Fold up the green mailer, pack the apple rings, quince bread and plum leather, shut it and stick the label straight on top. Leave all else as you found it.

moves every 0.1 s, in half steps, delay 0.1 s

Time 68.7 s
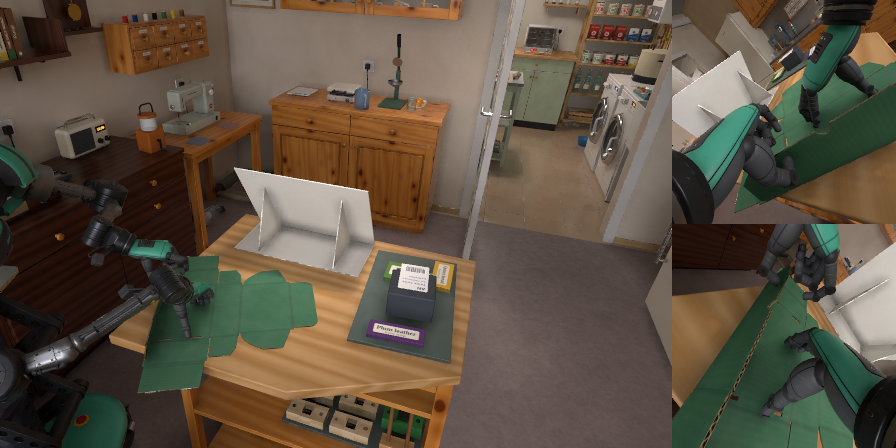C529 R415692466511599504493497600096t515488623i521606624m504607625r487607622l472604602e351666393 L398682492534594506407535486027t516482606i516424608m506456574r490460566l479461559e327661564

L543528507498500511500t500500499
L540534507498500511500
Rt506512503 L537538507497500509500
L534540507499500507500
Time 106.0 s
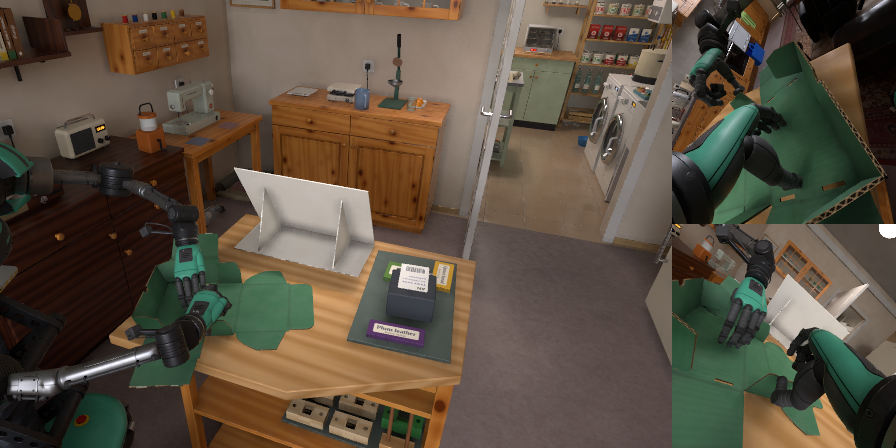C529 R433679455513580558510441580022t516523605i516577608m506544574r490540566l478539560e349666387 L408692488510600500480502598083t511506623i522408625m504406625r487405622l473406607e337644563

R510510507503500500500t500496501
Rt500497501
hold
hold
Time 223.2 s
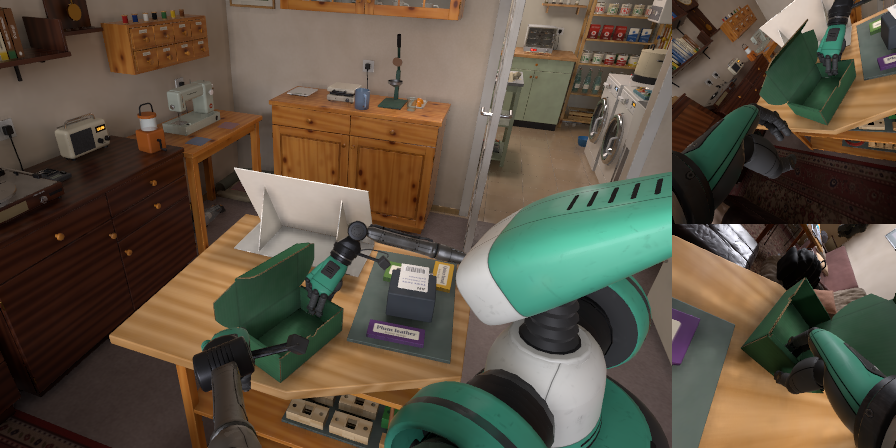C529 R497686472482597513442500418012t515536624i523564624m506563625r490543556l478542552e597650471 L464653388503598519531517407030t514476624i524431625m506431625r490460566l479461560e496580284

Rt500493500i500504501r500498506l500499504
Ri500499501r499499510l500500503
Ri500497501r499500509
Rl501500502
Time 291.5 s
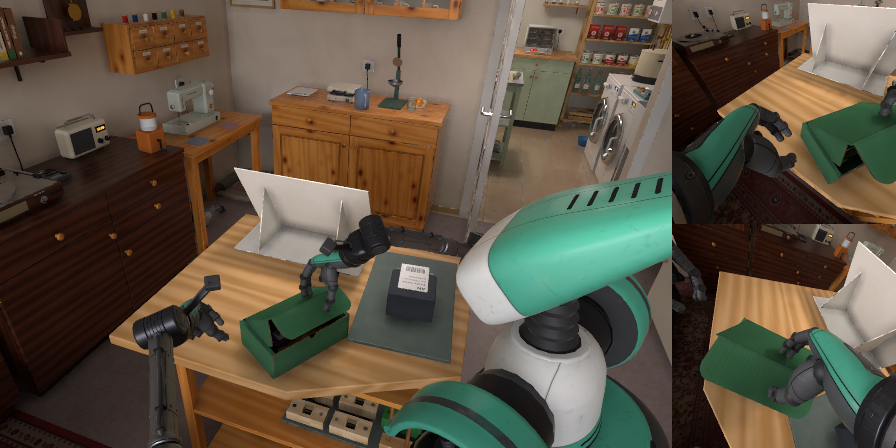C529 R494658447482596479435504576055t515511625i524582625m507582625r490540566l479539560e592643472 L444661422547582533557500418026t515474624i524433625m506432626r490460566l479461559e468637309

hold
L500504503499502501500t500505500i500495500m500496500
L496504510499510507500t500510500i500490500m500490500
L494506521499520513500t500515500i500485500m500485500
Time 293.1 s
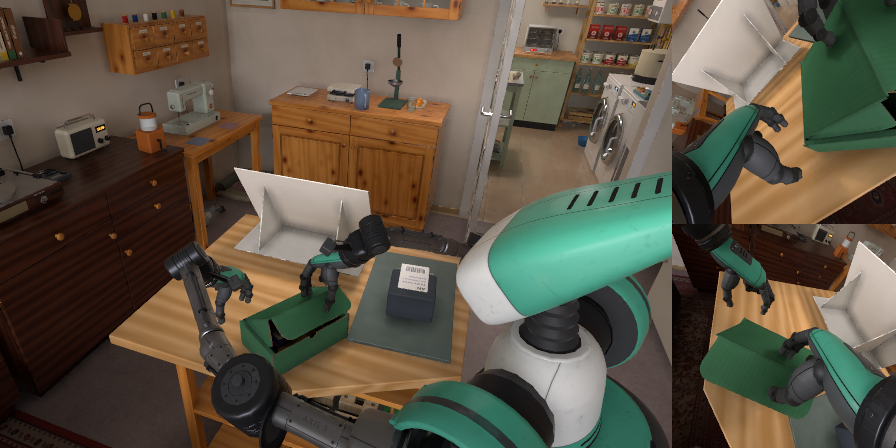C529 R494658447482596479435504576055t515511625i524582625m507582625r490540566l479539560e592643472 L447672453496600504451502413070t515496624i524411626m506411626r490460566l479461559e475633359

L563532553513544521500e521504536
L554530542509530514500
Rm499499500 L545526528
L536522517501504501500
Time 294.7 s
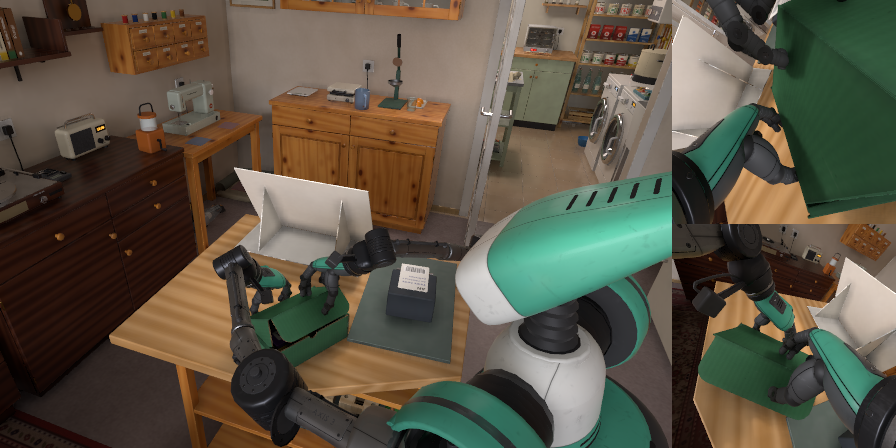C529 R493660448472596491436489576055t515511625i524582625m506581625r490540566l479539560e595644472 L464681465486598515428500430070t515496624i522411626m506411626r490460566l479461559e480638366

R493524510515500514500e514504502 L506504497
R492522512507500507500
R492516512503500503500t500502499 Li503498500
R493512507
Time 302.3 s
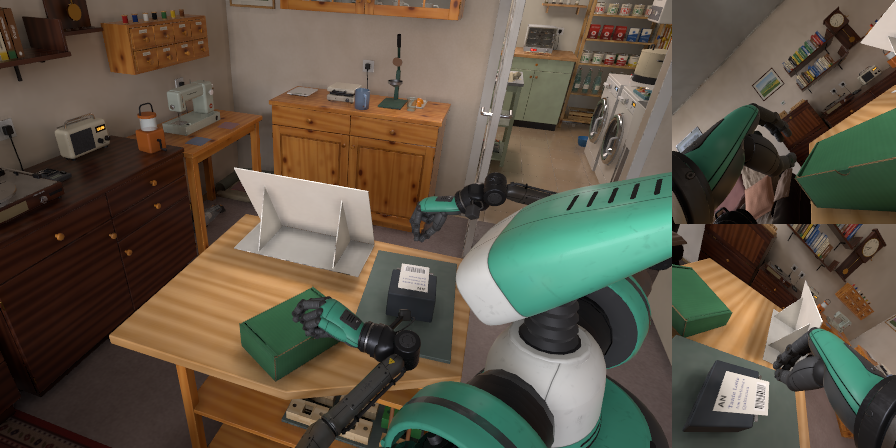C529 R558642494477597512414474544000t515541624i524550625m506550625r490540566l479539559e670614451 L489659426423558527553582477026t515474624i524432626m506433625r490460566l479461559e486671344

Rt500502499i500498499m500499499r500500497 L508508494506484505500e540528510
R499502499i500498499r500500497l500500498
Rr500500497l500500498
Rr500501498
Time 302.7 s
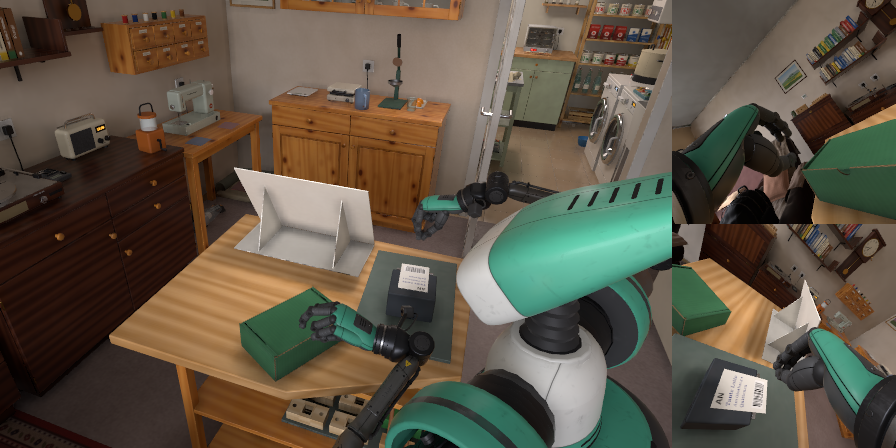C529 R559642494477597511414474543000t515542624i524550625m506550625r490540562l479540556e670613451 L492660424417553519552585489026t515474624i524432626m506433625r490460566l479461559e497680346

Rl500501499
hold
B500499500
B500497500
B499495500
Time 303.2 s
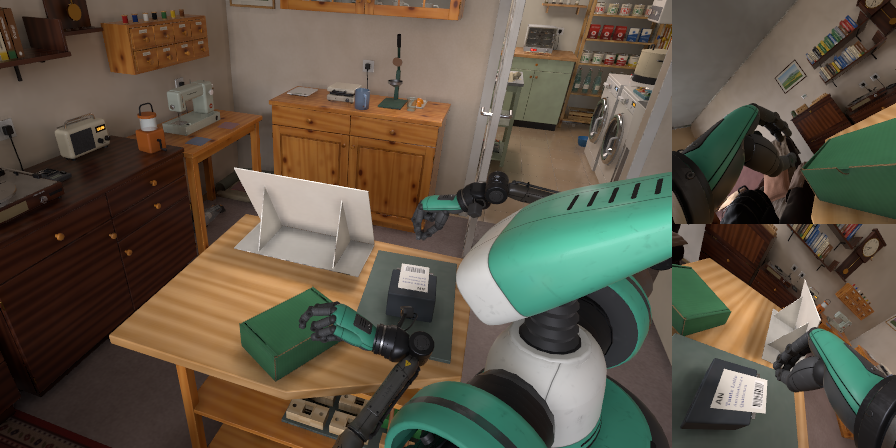C529 R559642494477597511414474543000t515541624i524550625m506550624r490541560l478541554e670613451 L492661424417553518552585489026t515474624i524432626m506433625r490460566l479461559e497680346

B499495500
L503502500
hold
hold
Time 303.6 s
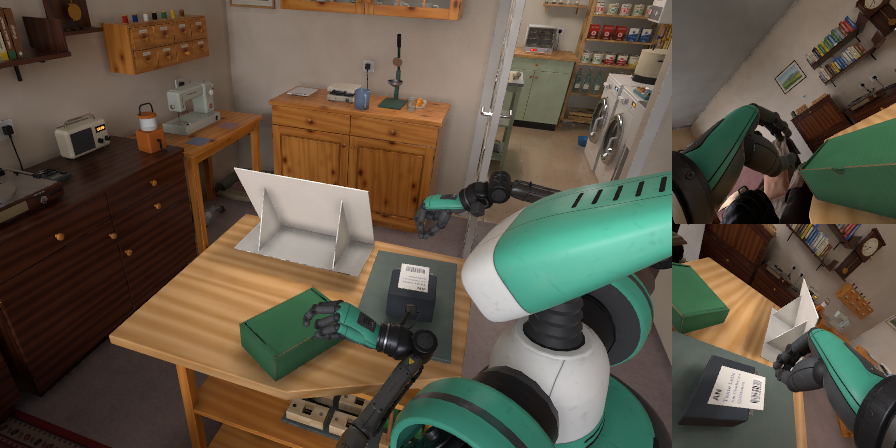C529 R561642496477597511414474543000t515541624i524550625m506550624r490541560l478541554e672613452 L494661426417553518552585489026t515474624i524432626m506433625r490460566l479461559e498680347

hold
hold
hold
hold
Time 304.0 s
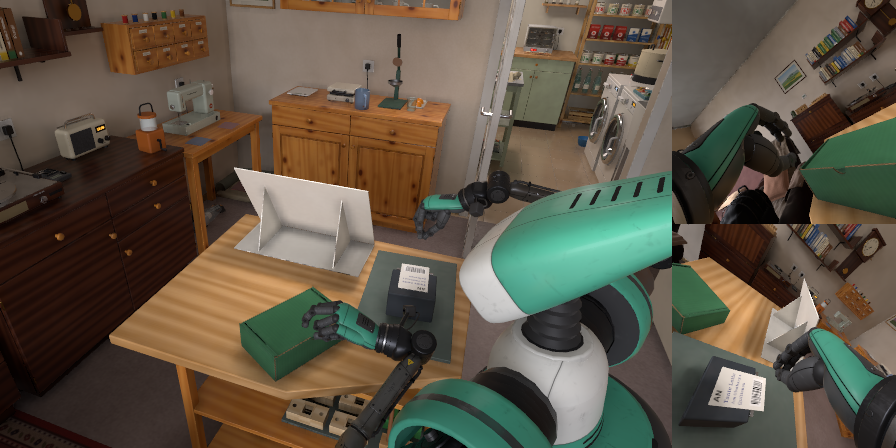C529 R560642495477597511414474543000t515541624i524550625m506550624r490541560l478541554e672613452 L493661425417553518552585489026t515474624i524432626m506433625r490460566l479461559e498680347

hold
hold
hold
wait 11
B498499500
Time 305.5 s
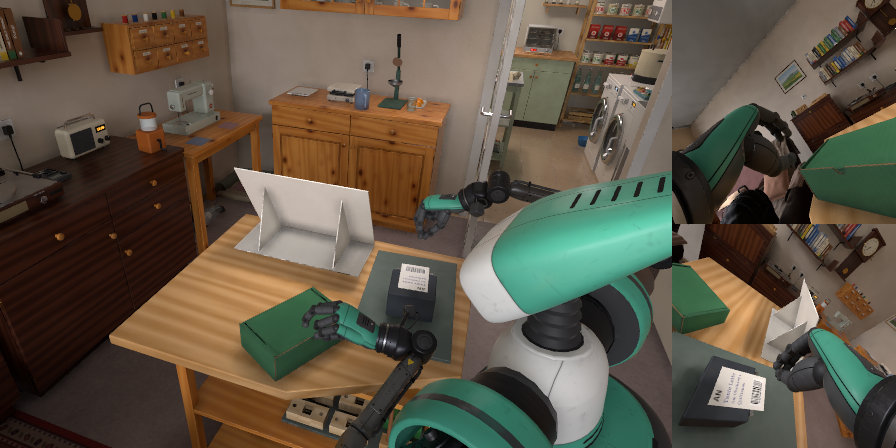C529 R560642495477597511414474543000t515541624i524550625m506550624r490541560l478541554e672613452 L493661425417553518552585489026t515474624i524432626m506433625r490460566l479461559e498680347

B491495500
B480490499
B469484499
B463481498
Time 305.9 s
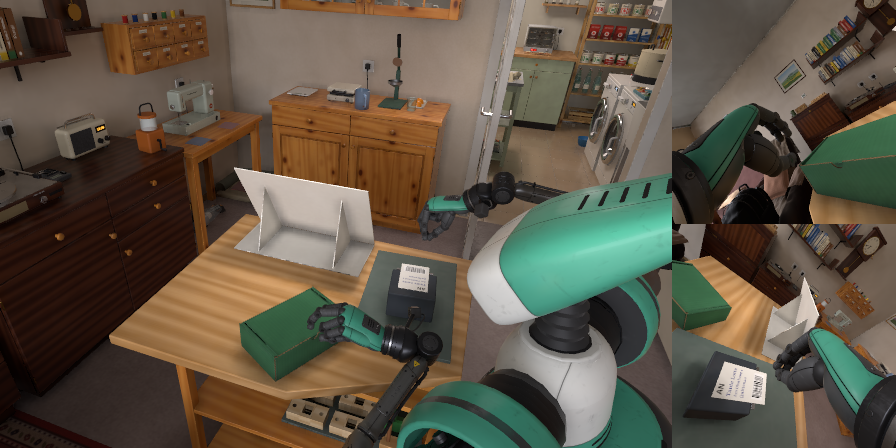C529 R565643494477597511414475544000t515541624i524550625m506550624r490541560l478541554e676613451 L498661424418554518553584489026t515474624i524432626m506433625r490460566l479461559e502680346

B463481498
B469484498
B479489500
hold
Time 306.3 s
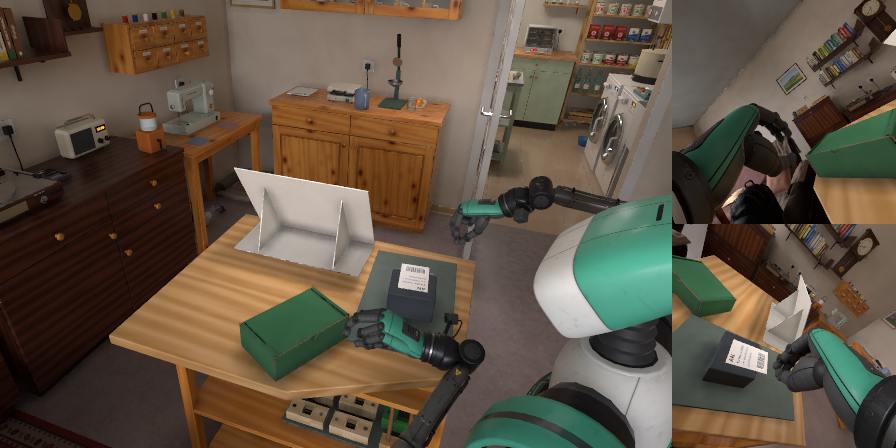C529 R583642489476596512414474544000t515541624i524550625m506550624r490541560l478541554e692613446 L516660420417553519552585489026t515474624i524432626m506433625r490460566l479461559e518680342

B499495500
B501490499
B500482500
B500476500
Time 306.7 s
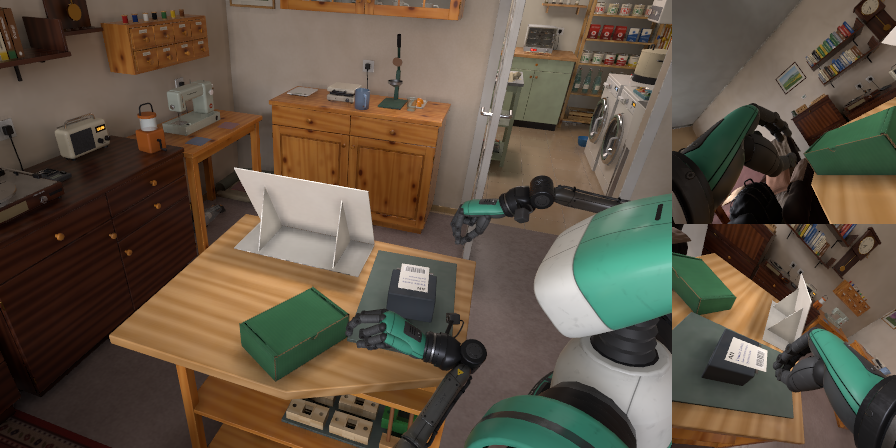C529 R584642491477597511414475544000t515541624i524550625m506550624r490541560l478541554e695613446 L516661421418554519552584489026t515474624i524432626m506433625r490460566l479461559e521680343

B500469500
B501464499
B501459500
B501454500
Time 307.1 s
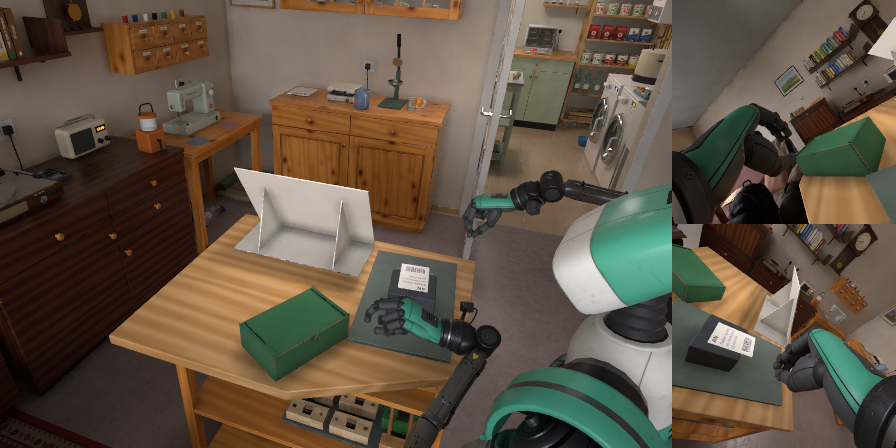C529 R595643503477597511414474544000t515541624i524550625m506550624r490541560l478541554e704613455 L527661434417553519552585488026t515474624i524432626m506433625r490460566l479461559e530680351

B500450500
B500447499
B500444499
B501441499
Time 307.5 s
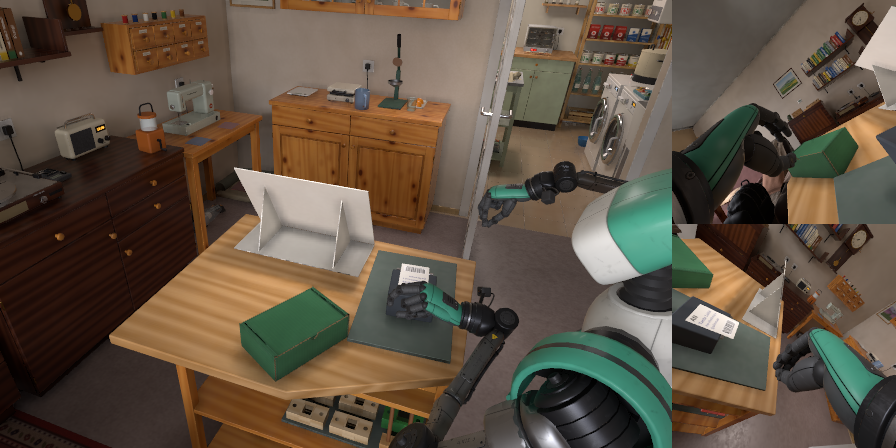C529 R609642515477597512414474544000t515541624i524550625m506550624r490541560l478541554e718613469 L541660446418553519552585489026t515474624i524432626m506433625r490460566l479461559e542680363

B502440500
B502440499
B501441499
B501444499
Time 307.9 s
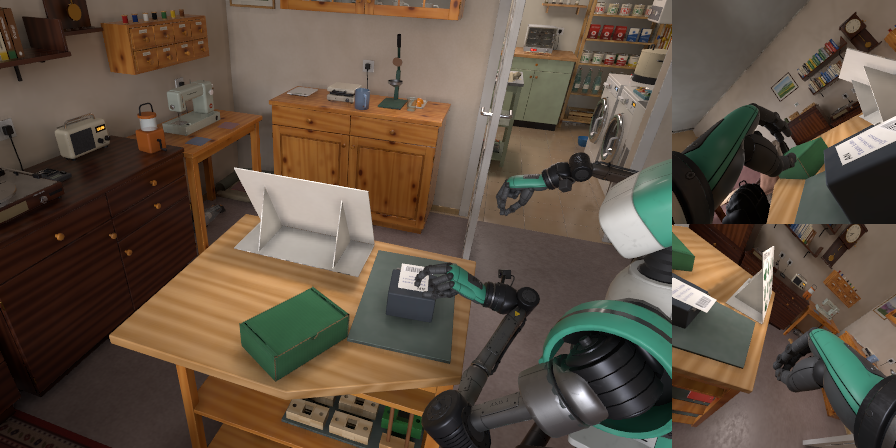C529 R628642533476596512414474544000t515541624i524550625m506550624r490541560l478541554e734614488 L560660464417553519551585489026t515474624i524432626m506433625r490460566l479461559e559680381

B502446500
B502449500
B501452500
B500457499
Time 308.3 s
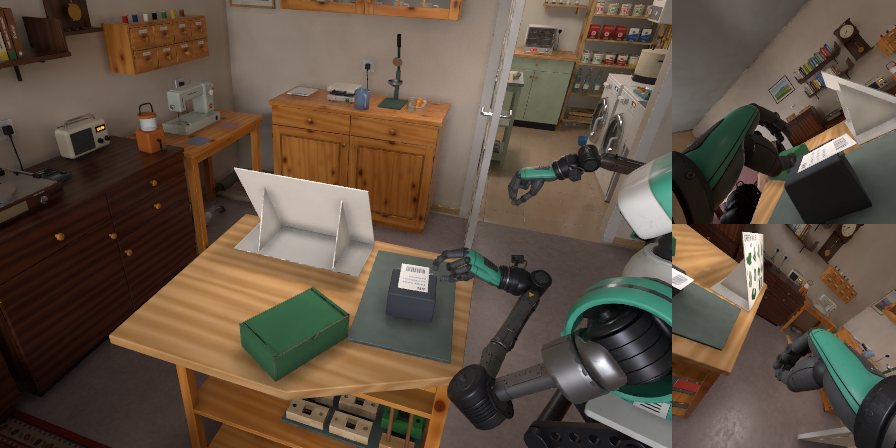C529 R640643551477597511414474545000t515541624i524550625m506550624r490541560l478541554e747615507 L572661482418553519552585488026t515474624i524432626m506433625r490460566l479461559e574680398

B499462499
R490502496 B500468500
B500474501
B501481500
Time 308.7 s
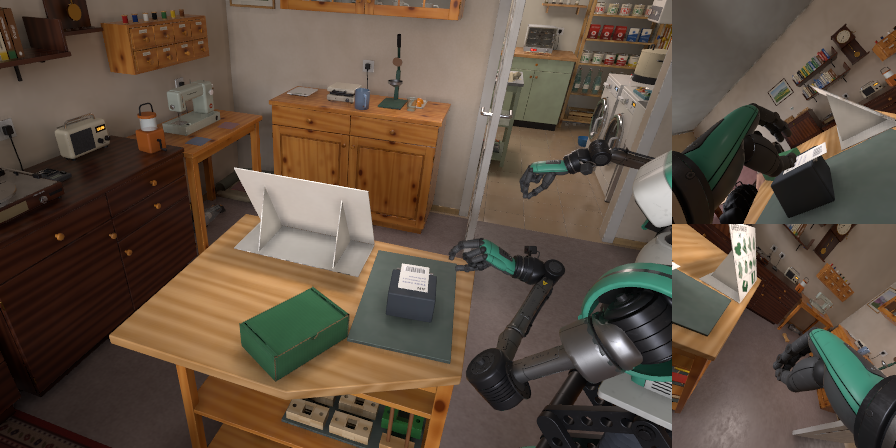C529 R652642561476596512415474545000t515541624i524550625m506550624r490541560l478541554e758615518 L584660492417553519552585489026t515474624i524432626m506433625r490460566l479461559e585680410

B500489500
B500496501
hold
hold
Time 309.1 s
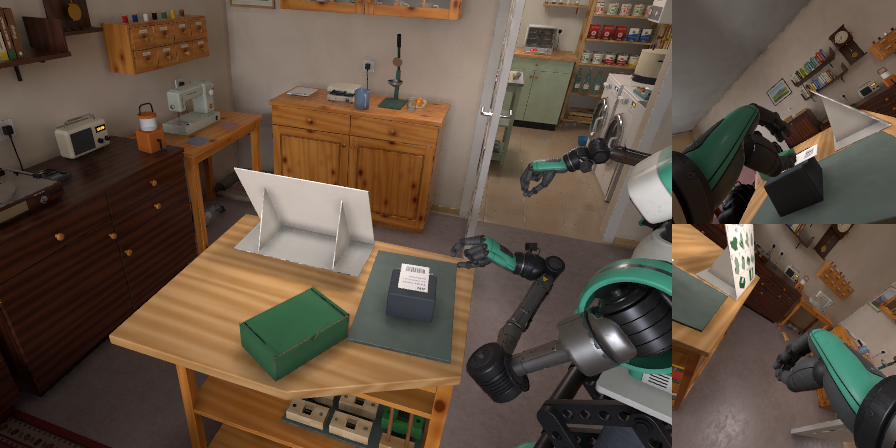C529 R654642565477597512414474545000t515541624i524550625m506550624r490541560l478541554e763615522 L586661496418553520552585488026t515474624i524432626m506433625r490460566l479461559e589680416

hold
R497502500
hold
hold
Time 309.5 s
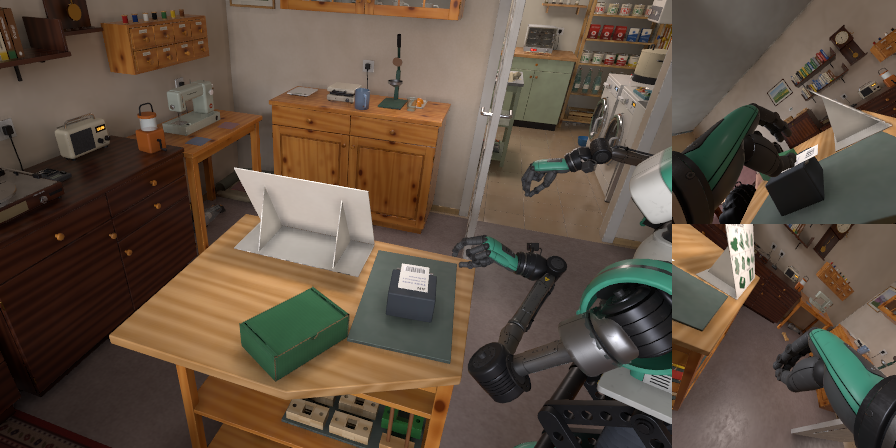C529 R655642564477597512414474545000t515541624i524550625m506550624r490541560l478541554e763614521 L587661495417553519552585488026t515474624i524432626m506433625r490460566l479461559e589680416

hold
hold
hold
L493508502
L490516505e520512505
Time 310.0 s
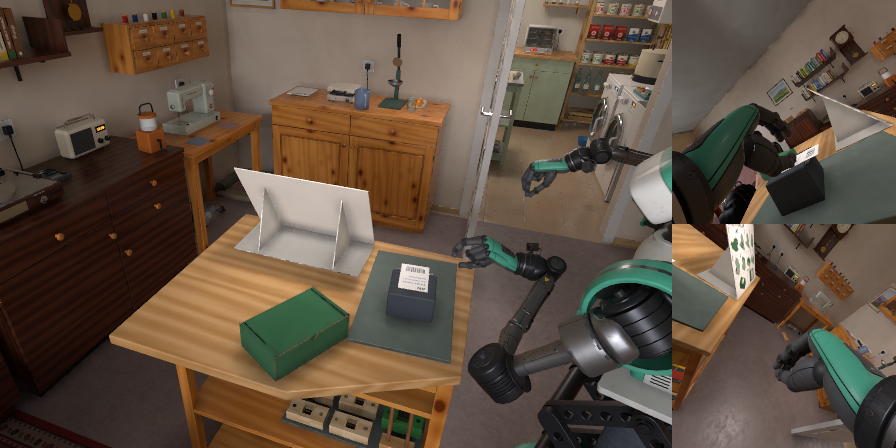C529 R654642564477597512414474545000t515541624i524550625m506550624r490541560l478541554e763614521 L586661495417553519552585489026t515474624i524432626m506433625r490460566l479461559e589680415

L485530510e531522499
L481540518500498500500e537526496
L475546518e538526495
L471546517e535524492
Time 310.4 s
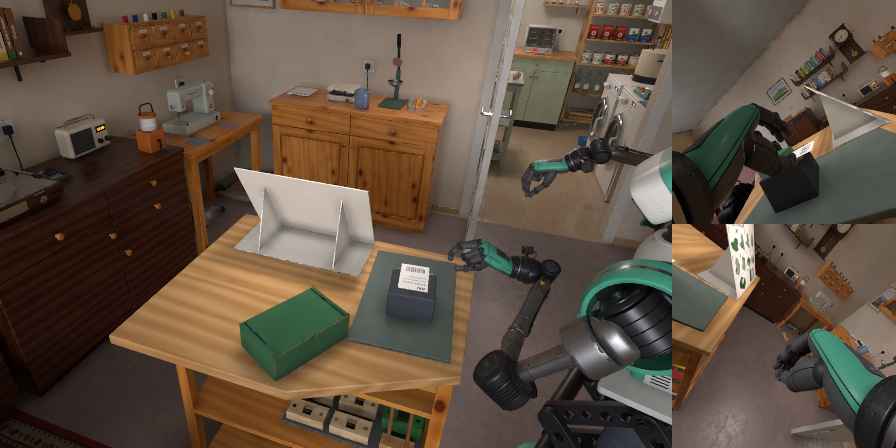C529 R654642564477597512414474545000t515541624i524550625m506550624r490541560l478541554e763614521 L584666497417553519552585489026t515474624i524432626m506433625r490460566l479461559e593684413

L465542511e531520488
R494500500 L465532505500500500500e528516488
L473522502e524514492
L482516502e520510499
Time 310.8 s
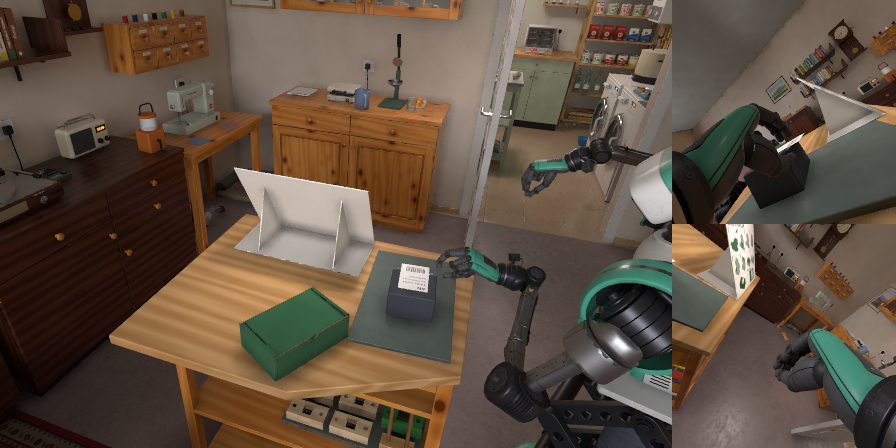C529 R654642564477597512414474545000t515541624i524550625m506550624r490541560l478541554e763614521 L578673499417553518552585489026t515474624i524432626m506433625r490460566l479461559e598688409

Le513506504
hold
hold
hold
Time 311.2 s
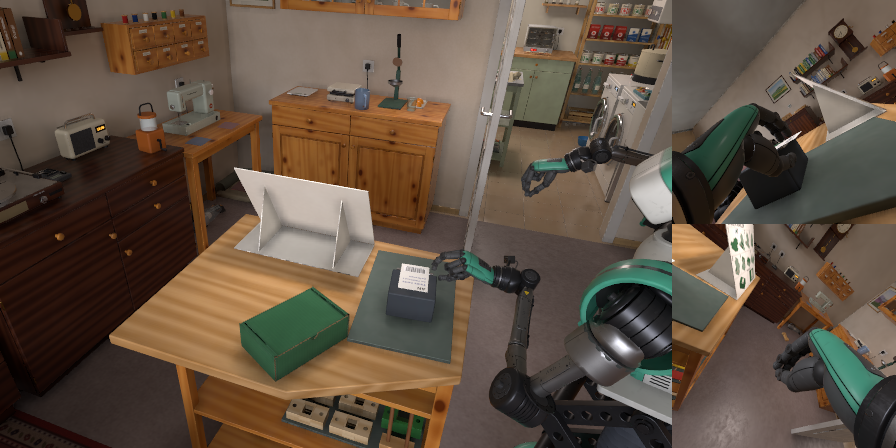C529 R654642564477597512414474545000t515541624i524550625m506550624r490541560l478541554e763614521 L576675500417553518552585489026t515474624i524432626m506433625r490460566l479461559e600689408

hold
L494504500
hold
hold
L496502499
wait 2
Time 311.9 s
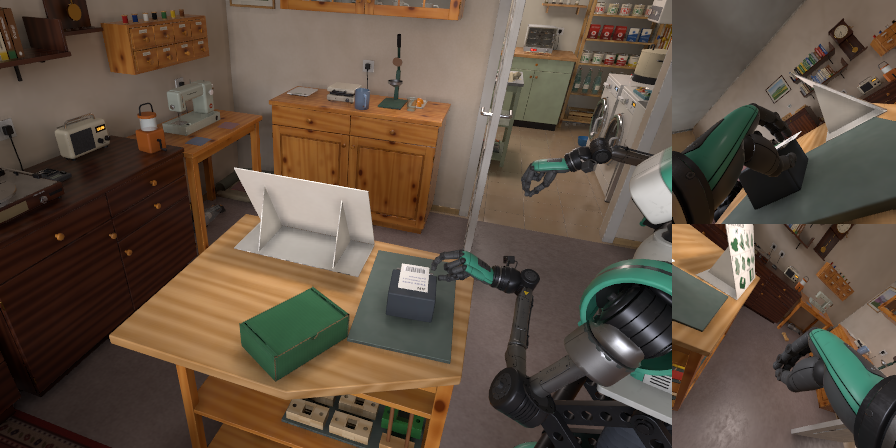C529 R654642564477597512414474545000t515541624i524550625m506550624r490541560l478541554e763614521 L576675500417553518552585489026t515474624i524432626m506433625r490460566l479461559e600689408

L492504500
L484502502
L472502504
L463502504
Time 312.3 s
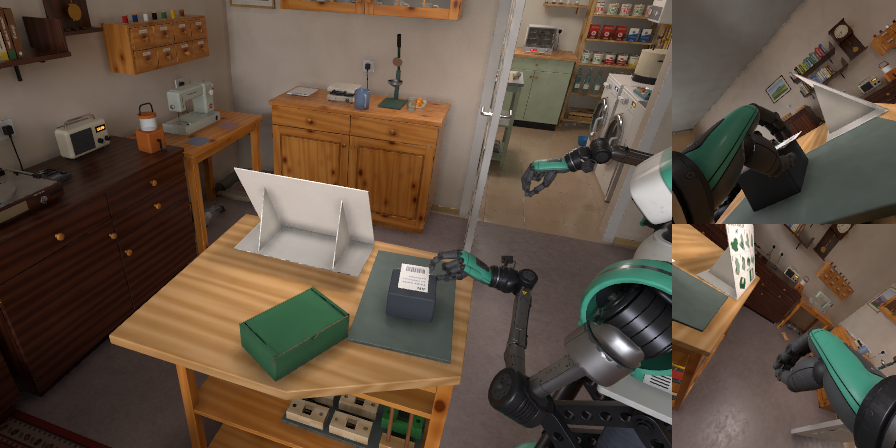C529 R654642564477597512414474545000t515541624i524550625m506550624r490541560l478541554e763614521 L574675500417553518552585489026t515474624i524432626m506433625r490460566l479461559e599689407

L461502504
L463502504
L472504504
L482504502
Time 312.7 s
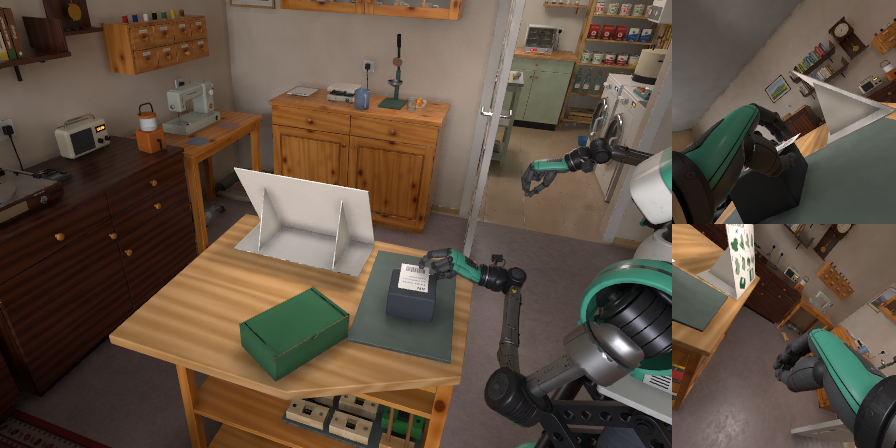C529 R654642564477597512414474545000t515541624i524550625m506550624r490541560l478541554e763614521 L567675501417553518552585489026t515474624i524432626m506433625r490460566l479461559e597688407

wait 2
L497502500
hold
Lt500497500i500504500m500503500
Lt500495500i500506500m500505500
Lt500495500i500506500m500505500
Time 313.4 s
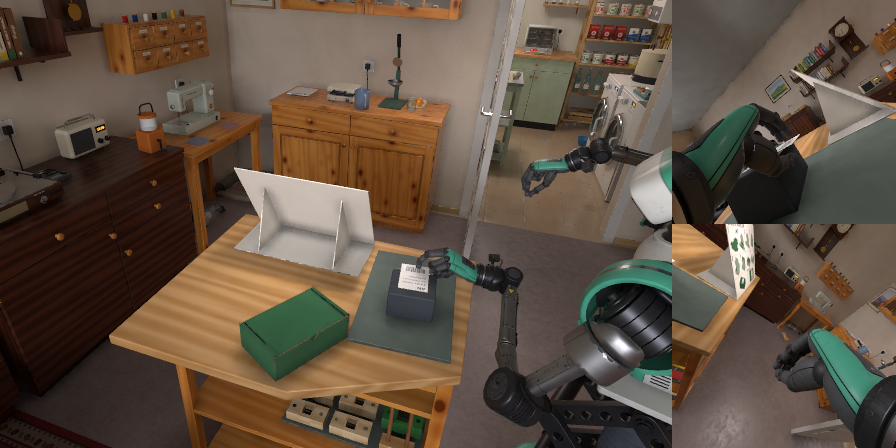C529 R654642564477597512414474545000t515541624i524550625m506550624r490541560l478541554e763614521 L566675501417553518552585489024t515473624i524433626m506434625r490460566l479461559e597687407

Lt500496500i500507500m500505500
Lt500496500i500506500m500505500
Lt500496500i499507500m500505500
Lt500496500i499507500m500505500
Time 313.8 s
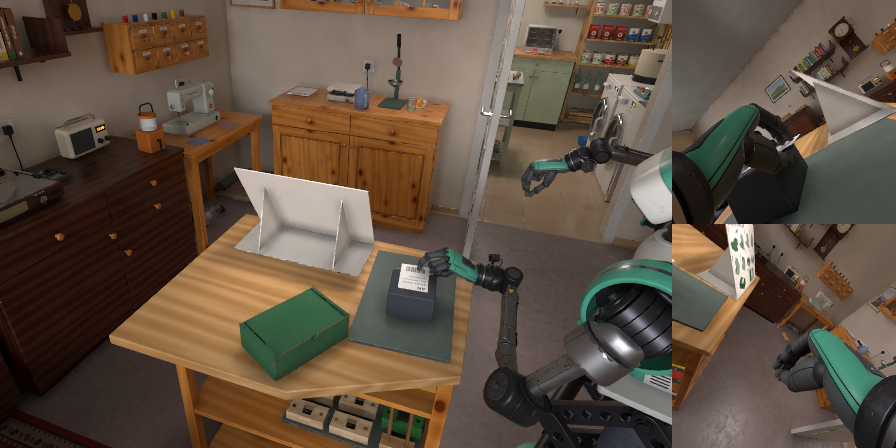C529 R654642564477597512414474545000t515541624i524550625m506550624r490541560l478541554e763614521 L566675501417553518552585489011t515467624i524442626m506440626r490460566l479461559e597687407

Lt500495500i500504499m500505500
Lt500495500i500501499m500506500
Lt500495500m500500499
Lt500495500
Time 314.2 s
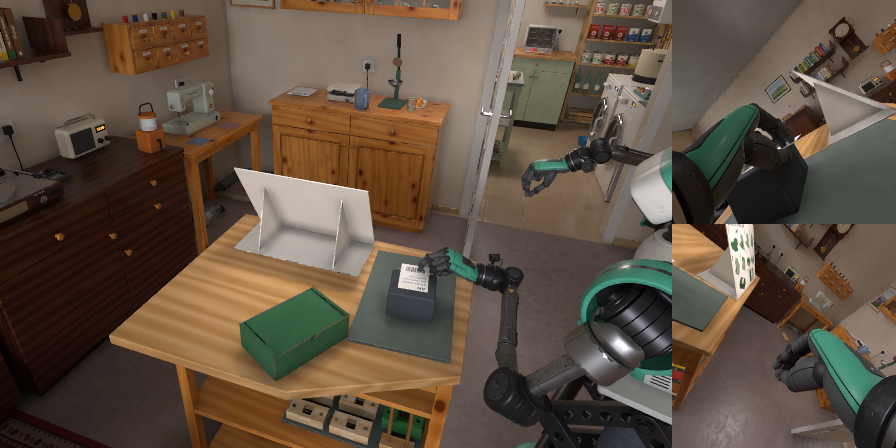C529 R654642564477597512414474545000t515541624i524550625m506550624r490541560l478541554e763614521 L566675501417553518552585489002t515462625i524445626m506445627r490460566l479461559e596687407

Lt500495498i499505498m500505497
Lt501490495i498509497m500509496r500500497l500499498
Lt501485493i498511496m499512495l500500497
Lr500500497l501500497
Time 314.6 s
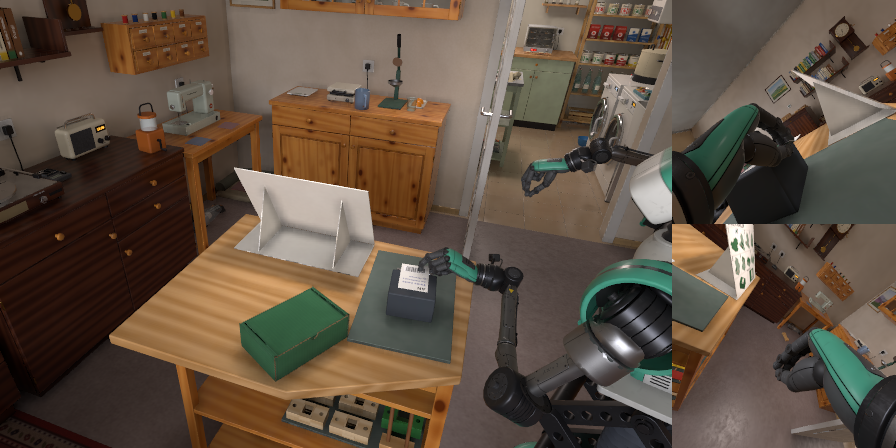C529 R654642564477597512414474545000t515541624i524550625m506550624r490541560l478541554e763614521 L565675501417553518552585489000t516458624i524446626m507445625r490460564l479461558e596687407

Lm499510496r500500497l501500498
Lr500500497l501499498
Lt502487495r500500497l500500498
Lr500500497l500500498
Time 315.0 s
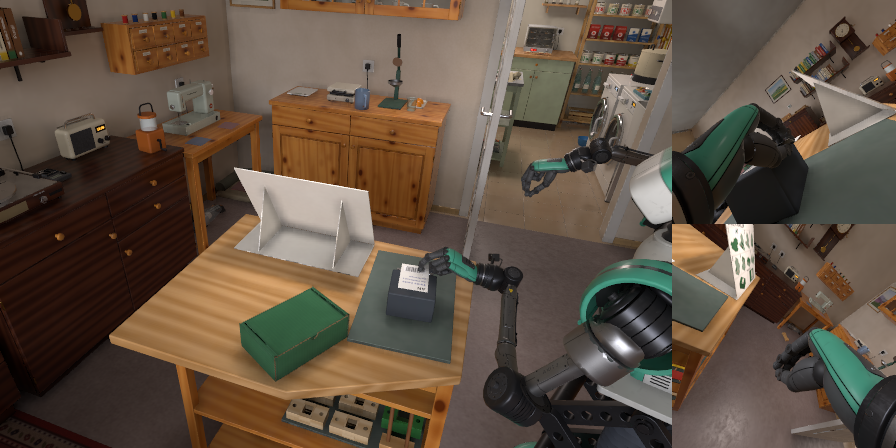C529 R654642564477597512414474545000t515541624i524550625m506550624r490541560l478541554e763614521 L565674501417553518552585489000t515457623i525447625m506446626r490460561l479461555e596687407

Ll500500498
L499504501r500499498l500499498
L499500504
L500492508
